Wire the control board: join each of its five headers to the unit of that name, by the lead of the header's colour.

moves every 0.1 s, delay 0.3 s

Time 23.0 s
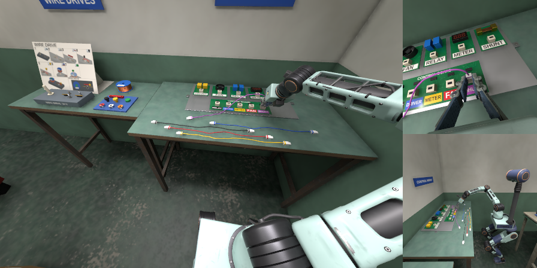C546 R587603403509576565599500486015e609540276

R500514498
R500517498496500500500
R500519498
R500521498495500501500
R500500502500500500500
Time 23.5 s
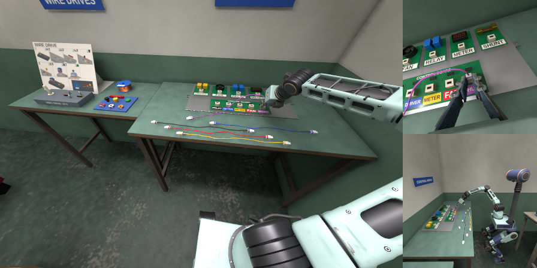C546 R587604403509575565599500486015e609540276

hold
hold
hold
hold
hold
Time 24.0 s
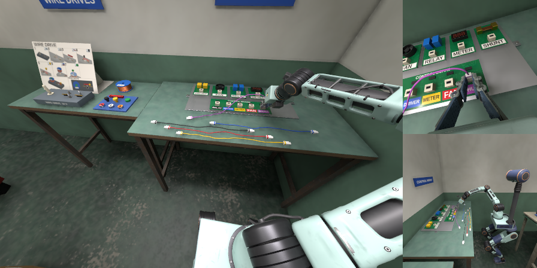C547 R587605403509575565599500486015e609539275

R500500500500500500500
hold
hold
hold
R500500500500500500513
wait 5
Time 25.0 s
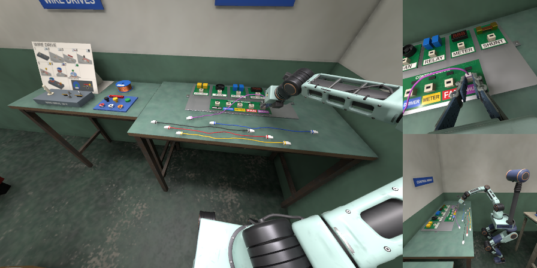C547 R587605403509576565599500486027e608539275

R500492496
R499481491500499502500
R496471480499498506500
R493466469498499512500e510504469
R487466460497501521500e516514464
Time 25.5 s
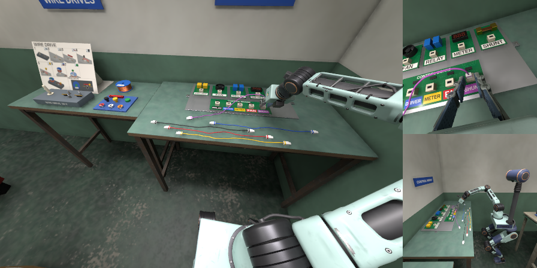C547 R587601401508576565599501487028e608538273

R482469455495502528500e519522463
R480474454494504532500e519526465
R479478457494507533500e516526467
R479480460493509533500
R479478460492511533500
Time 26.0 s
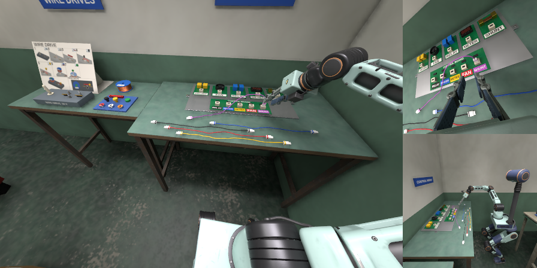C547 R580585382483577561593533484028e614543258

R478475461492514532500
R477474462492517529500e494505457
R476475464492521526500e486497452
R475477467493524524500
R474480472494526522500
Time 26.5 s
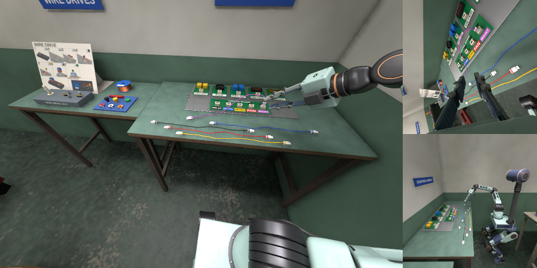C547 R569573360454565560554575461028e618552238

R474483477494527521500
R474486483495527519500e451472457
R474488488496528519500
R474490495497528519500
R475493503497527520500
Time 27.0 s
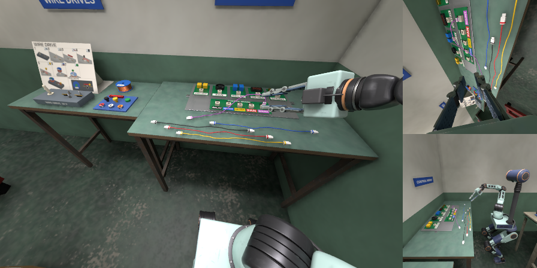C547 R554561344464553577490579440028e596540206

R477499512495526521500
R479504520493524522500
R481508528489521524500
R484510533486518525500
R486511538483515525500e485468559
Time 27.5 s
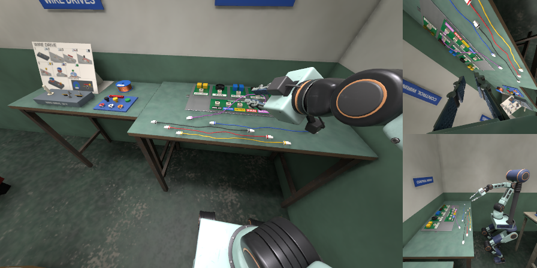C547 R541559348487552585435560454028e559519201

R484512542481513523500e490472569
R480516546478510521500
R474520548476506518500
R467526544477496514500
R463531537482486512500
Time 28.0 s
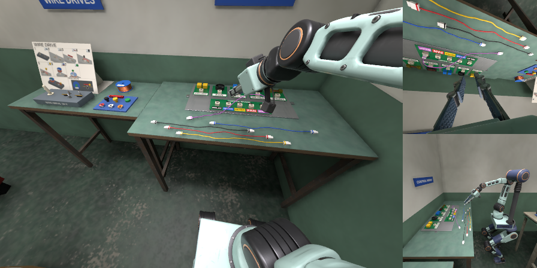C547 R531566369482572567407509465028e547503236

R465532531490477511500
R471530524498471510500
R477526517504468510500
R481524512508468510500
R484521506511468508500
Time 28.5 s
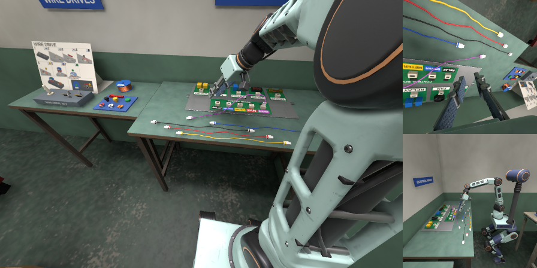C547 R513581388452581533422477441028e532506280

R485520501512468505500
R485520496511468503500
R485520495510469502500
R486518495510470501500
R488516496510472501500
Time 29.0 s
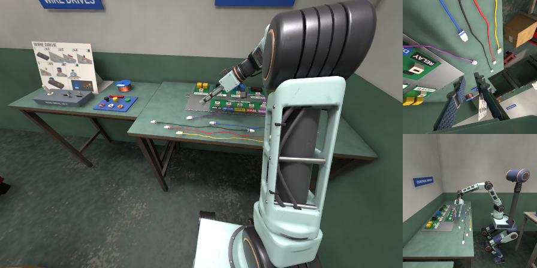C547 R504593391429570508473484405028e534517303

R492513498508479501500
R494509500505486501500
R497504500502493500500
R499501500
hold
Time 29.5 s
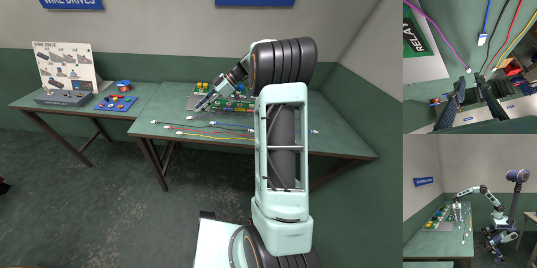C547 R498601390429569487518500402028e535527315

R500500500500500500500
R499501500501500500500
R493505499504500501500
R486510498508500502500
R483513498511500503500
R484513498511500503500
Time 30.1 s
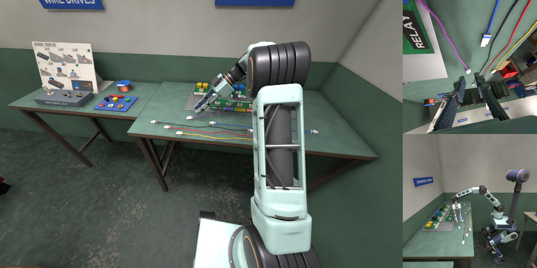C547 R497601390429569487519501402028e534526315

R489512498507500501500
R493510499503500500500
R496508500
R497507499
hold
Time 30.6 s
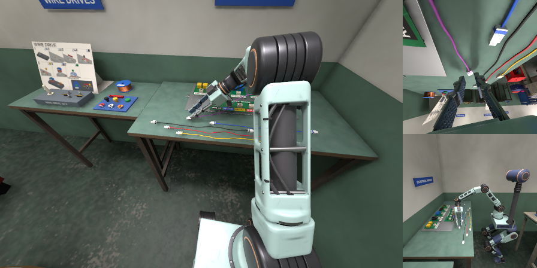C547 R490608388427568497519517403028e533523311

hold
R500500500
R500500500500500500486
hold
hold
hold
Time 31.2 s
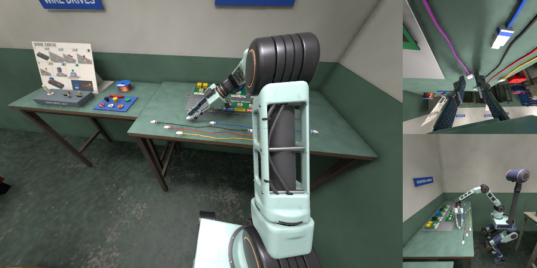C547 R489610388427568498519518403028e533523312

hold
hold
R500501501497500499496
R500502501493500498500
R499504502490500498500
R499506502489500498500
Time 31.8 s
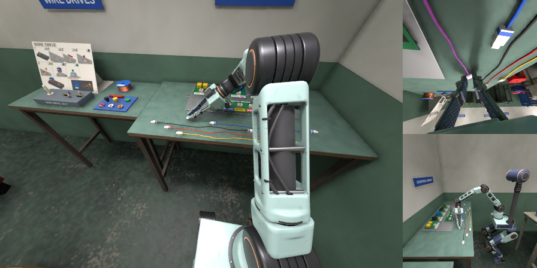C547 R489610388427568497519517403016e532524312

R500506501491501498500
hold
R500503499
R500501499
R500500499
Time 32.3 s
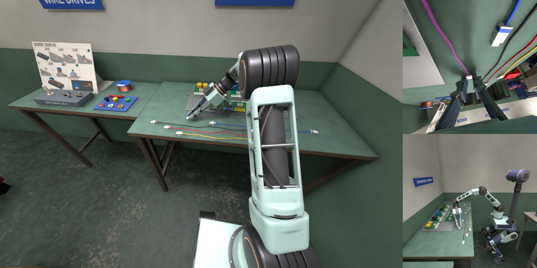C547 R489611389429569486519501402016e531529318

R500500499500499500490
hold
R500500500500500500500
hold
hold
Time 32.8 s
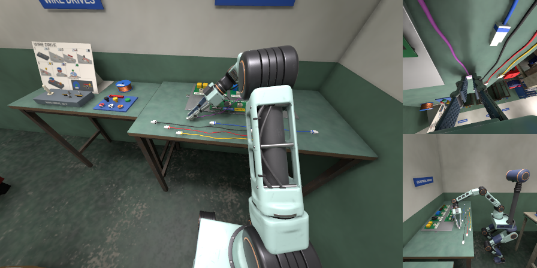C547 R489611389429569486520500402015e531529318

hold
R503491501
R508481502
R517470504502500500500
R526464508506499501500
R539465512512498502500
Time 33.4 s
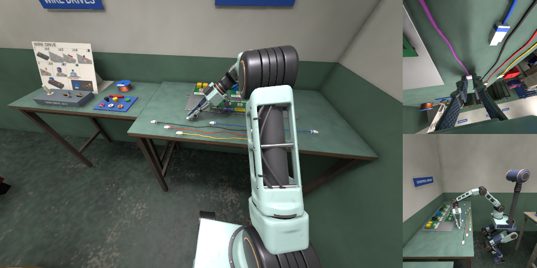C547 R490609389429569486519500402015e532528317

R549470516519498502500
R553476518526497500500
R553480518530496497500
R553482518531496494500
R553483518531496490500e509486480
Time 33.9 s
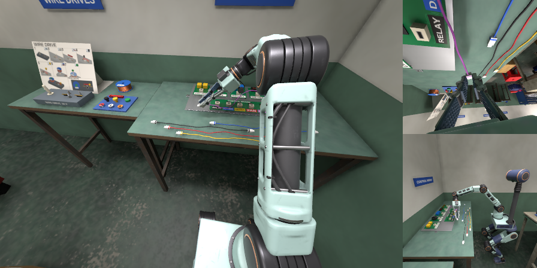C547 R509591395428569501522523405015e542522310

R553484517530496487500e506487481
R554486518529495484500
R556489518527495481500
R556492518525496478500
R555493518522496476500
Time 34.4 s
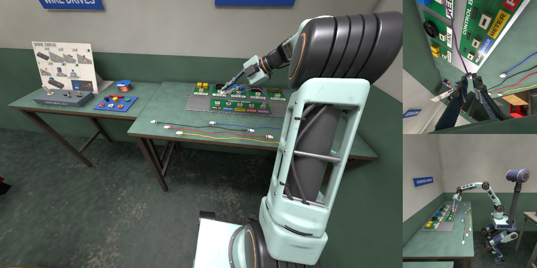C547 R535583404436570532535563431015e547516302

R556495518520495473500
R557499519517495471500
R557500519514495470500
R558502519510495469500
R558503518507495468500
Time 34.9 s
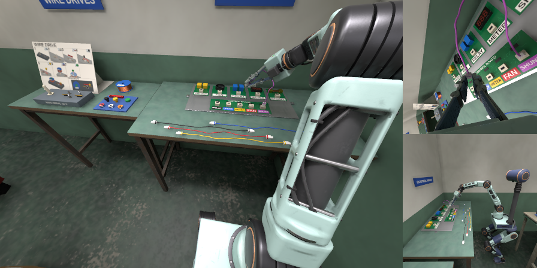C547 R569578415465571561572562469015e551514297

R559504519504496470500
R559506519502497473500
R554516520500497480500e511522526
R546525518499498487500
R531535516
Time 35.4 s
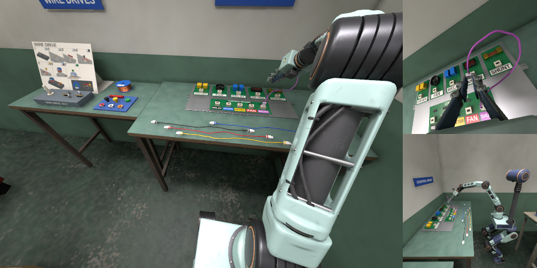C547 R601579425499572569597517484015e555519304

R517538511500500498500
R508533508
R502523505
R500512501
hold
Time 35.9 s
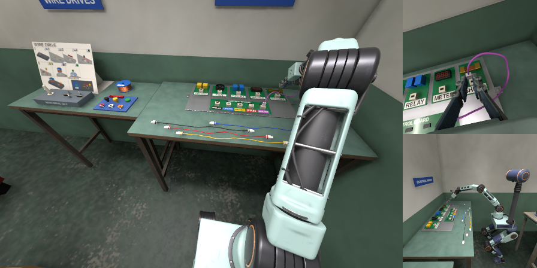C547 R619595433509572568599500487015e563530314

R499500500500500500500
R499500500
hold
hold
R499501500
